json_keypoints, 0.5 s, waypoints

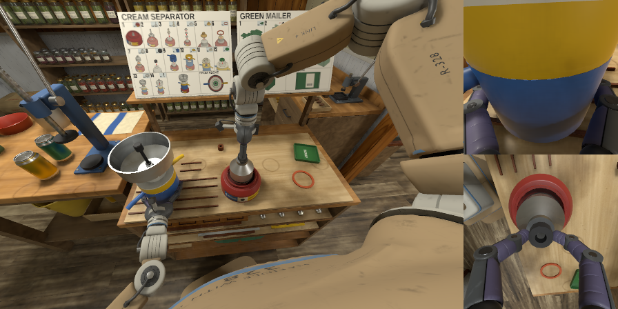R 413 -219 203, 0 0 -100, 87 -50 0, 29, tips 0 -23 146, 0 22 147. L 507 91 52, 97 -15 -18, -16 -99 0, 126, tips 0 73 146, 0 -72 146. Base. Head -24 47. Camera 91 -33 606, 62 -28 -73, -41 -91 0
{"right": {"points": [412.6, -218.8, 323.3, 391.6, -206.7, 203.3, 433.7, -231.1, 203.3], "thumb": [0.0, -22.8, 146.3], "index": [0.0, 22.5, 147.0]}, "left": {"points": [390.3, 109.3, 74.1, 495.4, 18.7, 52.2, 518.1, 163.0, 51.7], "thumb": [0.0, 73.2, 145.5], "index": [0.0, -71.8, 146.4]}, "base": [0.0, 0.0, 0.000], "head": [-0.419, 0.819]}

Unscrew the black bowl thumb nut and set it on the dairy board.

{"right": {"points": [412.4, -219.1, 323.0, 399.9, -191.1, 203.0, 424.6, -247.0, 203.0], "thumb": [0.0, -28.8, 146.4], "index": [0.0, 28.3, 147.0]}, "left": {"points": [390.1, 109.3, 73.4, 496.0, 24.7, 51.7, 517.2, 156.5, 51.5], "thumb": [0.0, 30.7, 149.9], "index": [0.0, 2.7, 141.3]}, "base": [0.2, 0.0, 0.000]}
